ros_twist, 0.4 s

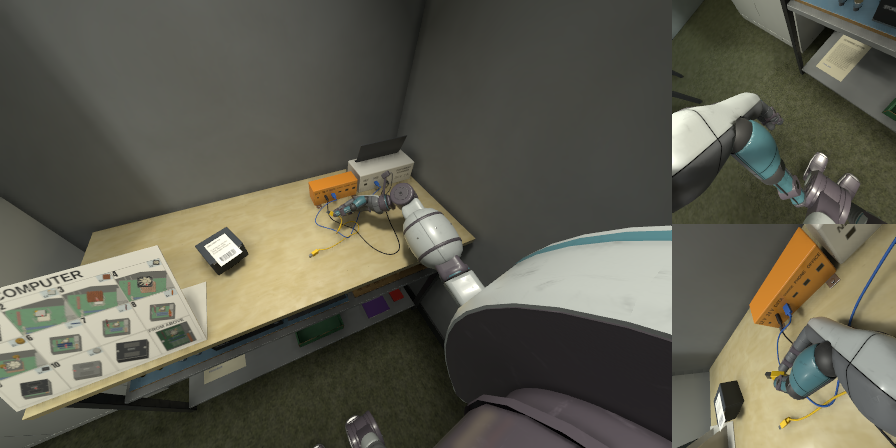R 655 -345 877, 13 98 -16, 75 -21 -63, 0, tips 23 42 153, 24 69 155, 9 55 80. L 138 238 651, -18 -44 -88, -40 -79 47, 119, tips 21 14 152, 30 -130 154, 6 -130 154. Base. Head -31 49. Camera 149 -40 1496, 56 -33 -76, -51 -86 0

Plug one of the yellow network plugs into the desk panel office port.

right_twist: {linear: {x: 0.036, y: -0.083, z: 0.005}, angular: {x: 0.31, y: 0.44, z: -0.46}}
right_gripper: {position: 0.000}
right_thumb: {thumb_x: 0.000, thumb_y: 0.000, thumb_z: 0.000}
right_index: {index_x: 0.000, index_y: -0.004, index_z: -0.002}
right_middle: {middle_x: 0.000, middle_y: 0.000, middle_z: 0.000}
left_twist: {linear: {x: 0.000, y: 0.000, z: 0.000}, angular: {x: 0.00, y: 0.00, z: 0.00}}
left_gripper: {position: 0.119}
left_thumb: {thumb_x: 0.000, thumb_y: 0.000, thumb_z: 0.000}
left_index: {index_x: 0.000, index_y: 0.000, index_z: 0.000}
left_middle: {middle_x: 0.000, middle_y: 0.000, middle_z: 0.000}
cmd_vel: {linear: {x: 0.000, y: 0.000}, angular: {z: 0.000}}
head: {pan: 0.00, tilt: 0.00}
